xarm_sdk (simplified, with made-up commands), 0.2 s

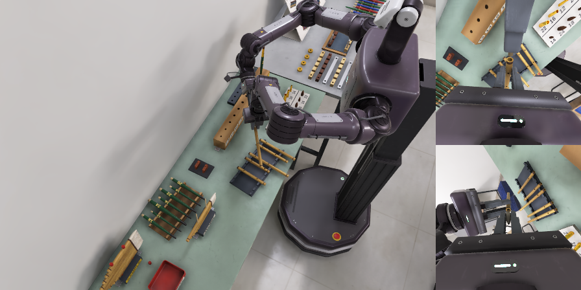R 477 32 1026, -35 77 -53, 25 -47 -85, 10. L 449 92 992, 5 -10 -99, -91 -42 0, 12. Base. Camera 331 986 2220, 17 -52 -84, -96 -27 -3
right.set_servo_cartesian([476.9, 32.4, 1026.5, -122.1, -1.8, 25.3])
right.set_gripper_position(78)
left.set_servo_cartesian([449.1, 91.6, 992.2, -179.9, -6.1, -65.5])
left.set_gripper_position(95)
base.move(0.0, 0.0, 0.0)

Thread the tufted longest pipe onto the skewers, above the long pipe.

right.set_servo_cartesian([472.8, 41.0, 1020.7, -122.1, -1.8, 25.3])
right.set_gripper_position(1)
left.set_servo_cartesian([449.0, 91.8, 992.1, -179.8, -6.0, -65.4])
left.set_gripper_position(2)
base.move(0.0, -0.1, 0.0)
